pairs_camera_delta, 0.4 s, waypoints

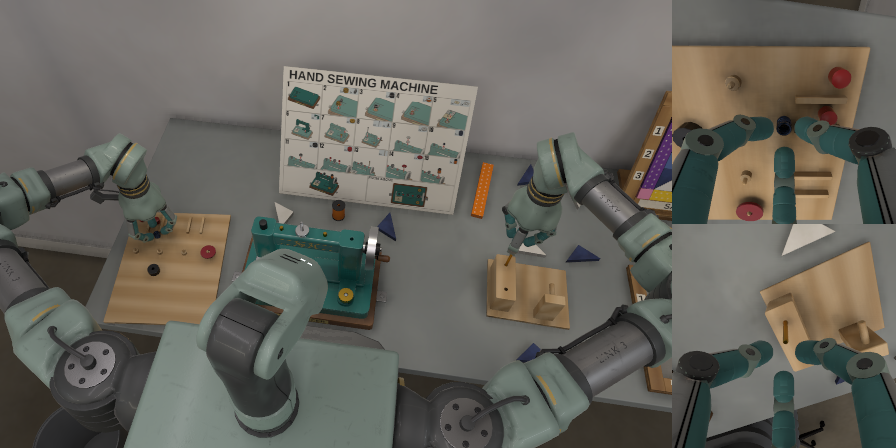R 357 32 1059, -1 56 83, 45 74 -50, 22, tips 0 -19 146, 17 10 146, -16 9 146. L -404 11 1208, -1 56 83, -47 -73 49, 21, tips 0 19 146, 16 -9 147, -16 -9 147. Base. Camera 1047, 1 -56 -83

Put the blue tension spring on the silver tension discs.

R: position x=+0 y=+0 z=+0 thumb thumb_x=+0 thumb_y=+0 thumb_z=+0 index index_x=-1 index_y=+0 index_z=+0 middle middle_x=+1 middle_y=+0 middle_z=+0 | L: position x=+0 y=+9 z=+12 grip=-10 thumb thumb_x=+0 thumb_y=-4 thumb_z=+0 index index_x=-4 index_y=+2 index_z=+0 middle middle_x=+4 middle_y=+2 middle_z=+0 | base forward=+0 left=+0 turn_left=+0.0
